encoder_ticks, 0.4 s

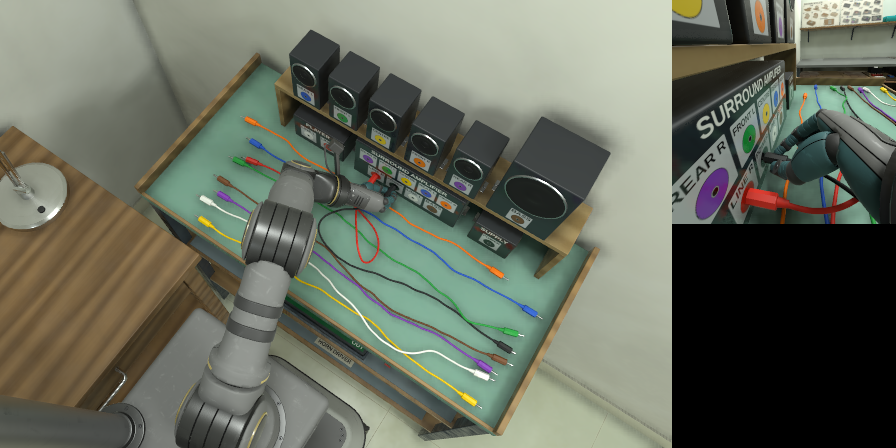R joints -12 56 14 92 90 -67 21, 585 36 34, 73 -15 -67, -16 -99 5, 0, tips 9 31 104, 14 49 105, 5 38 52. Torso joints 589. Base. Camera 111 -148 1062, 32 21 -92, 56 -83 0
1915,2682,2210,3094,3070,1283,2285,0,9,31,104,14,49,105,5,38,52,589,0,0,2048

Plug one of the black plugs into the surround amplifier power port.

1905,2737,2224,2977,3146,1217,2242,0,19,54,93,18,25,93,5,38,52,589,0,0,2048
